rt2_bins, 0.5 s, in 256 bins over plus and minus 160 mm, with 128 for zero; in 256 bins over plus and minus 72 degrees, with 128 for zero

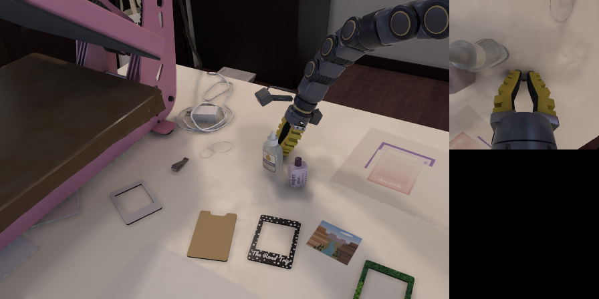R 573 122 20, 9 41 -91, 97 -23 -1, 6. Camera 15 448 536, 73 -26 -63, -38 -92 -7

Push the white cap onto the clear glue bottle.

0 123 124 150 128 128 125 255
